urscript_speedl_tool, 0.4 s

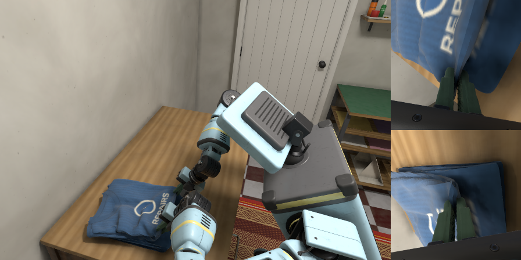R -50 808 801, -59 80 14, 78 61 -18, 5. L -97 806 611, -59 79 15, 77 61 -18, 7. Base. Camera 899, 2 53 85, 100 -3 0

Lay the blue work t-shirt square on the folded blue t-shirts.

speedl(in_tool([0.000, 0.014, -0.001, -0.02, 0.02, 0.01]), a=5) # right
rq_move(245) # right
speedl(in_tool([0.000, 0.013, 0.002, -0.01, -0.01, 0.01]), a=5) # left
rq_move(243) # left
set_base([0.000, 0.000, 0.000])
